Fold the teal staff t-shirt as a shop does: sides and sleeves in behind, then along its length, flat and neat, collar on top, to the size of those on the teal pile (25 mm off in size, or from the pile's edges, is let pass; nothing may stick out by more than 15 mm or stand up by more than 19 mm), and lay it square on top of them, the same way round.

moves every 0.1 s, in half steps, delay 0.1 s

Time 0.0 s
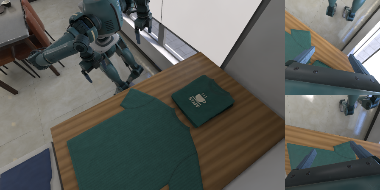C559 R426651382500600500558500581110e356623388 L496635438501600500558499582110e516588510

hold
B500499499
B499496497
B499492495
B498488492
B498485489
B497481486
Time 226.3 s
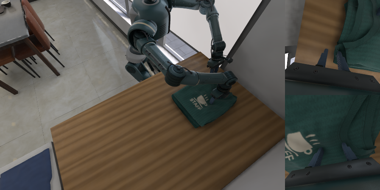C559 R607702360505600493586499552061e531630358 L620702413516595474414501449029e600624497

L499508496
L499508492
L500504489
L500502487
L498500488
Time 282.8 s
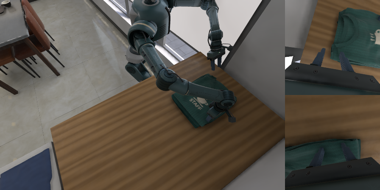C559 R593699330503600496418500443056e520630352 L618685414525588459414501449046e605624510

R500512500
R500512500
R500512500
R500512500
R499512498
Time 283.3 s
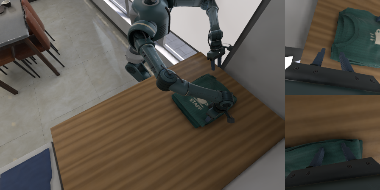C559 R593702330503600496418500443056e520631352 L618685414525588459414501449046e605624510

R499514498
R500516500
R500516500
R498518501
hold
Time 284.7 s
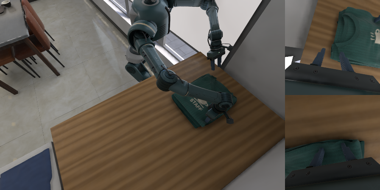C559 R593704330503600496417500444056e521632353 L618685414525588459414501449046e605624510

R500458500501500502497
R509458507
R519462512500500500496
R526470514
R529476515500500500497
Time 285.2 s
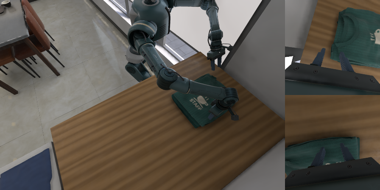C559 R594694332502600496418500443049e521628353 L618685414525588459414501449046e605624510

R533486520500498500500
R536496523498496501497
R536502523498496501500
R538502522500496500497
R538500522500496500500
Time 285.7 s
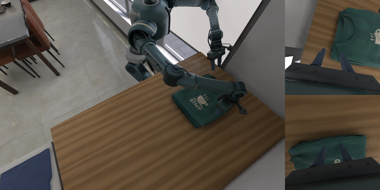C559 R603691337502600495419499442043e529627357 L618685414525588459414501449046e605624510

R535500521500496500500
R522500513
hold
hold
hold
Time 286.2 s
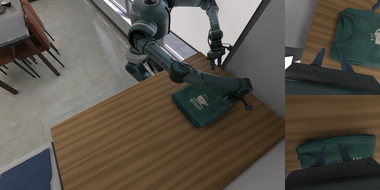C559 R610691341502600495420499440040e536628361 L618685414525588459414501449046e605624510

R515496518497496499497
R528494535495492498493
R533492543495490498500
R532492541495490498496
R532492541494490496500
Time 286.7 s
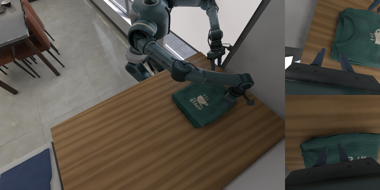C559 R615690347503600493423498436033e539627363 L618685414525588459414501449046e605624510

R531492544494490496497
R531492544495490498500
R530494542495490498497
R527500545493488498500e520488520
R524506547493484498497e517492517
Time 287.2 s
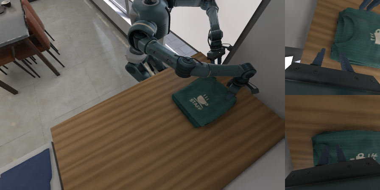C559 R623687359507599488429497429023e544626368 L618685414525588459414501449046e605624510

R524508549493482498500
R522514543493482498500
R514530527496488499500
R503548509
R500550500
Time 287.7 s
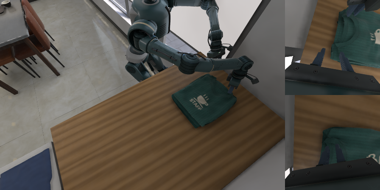C559 R629691370510598483440493420020e549627372 L618685414525588459414501449046e605623510

R500540500
R500528500
R497522499
R499516498
R500512500
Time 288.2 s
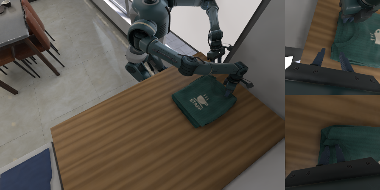C559 R629701370510598483440493420020e550632374 L618685414525588459414501449046e605623510

hold
hold
hold
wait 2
R500480500
R500456500500500500504
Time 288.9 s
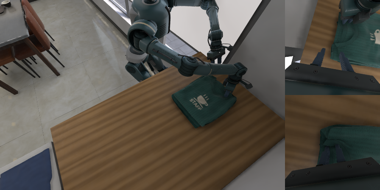C559 R629702370510598483440493420020e550632374 L618685414525588459414501449046e605623510

R496450499500490500500
R489458500500478500509
R487464498502472499500
R485466499503468501506
R484468502503466501500
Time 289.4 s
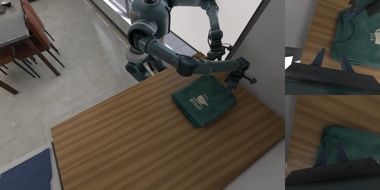C559 R627691370513598486454493412035e546627369 L618685414525588459414501449046e605623510

R484468502503464501506
R483470500502464499500
R483472500502466499508
R482478502501466497500
R480482503501466496508
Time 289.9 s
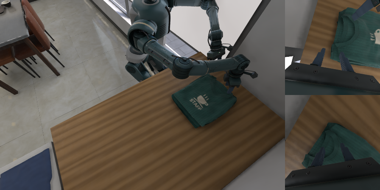C559 R622683370517598492485495401051e539623363 L618685414525588459414501449046e605623510

R477484502499466496500
R475484503499466496509
R478484504499466496500
R477484502501466496508
R477484502501466496500
